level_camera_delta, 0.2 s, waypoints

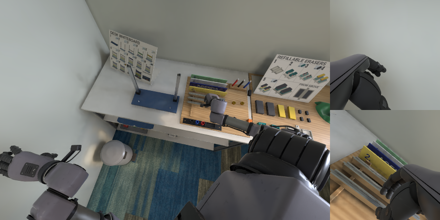R 300 797 403, 1 100 3, 17 -3 98, 26, tips 15 27 124, 22 68 125, 5 68 125, -11 40 66, -27 37 59. L -475 472 34, -65 71 26, 72 69 -9, 96, tips 15 12 123, 26 -105 124, 5 -106 125, -16 -106 122, -40 -102 103. Base. Camera 869, 0 92 40, 100 0 0

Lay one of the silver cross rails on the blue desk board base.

R506525501500500500501t500498501i500499500m500500501r500500501l500501500 L500500500500500500500 B500500500
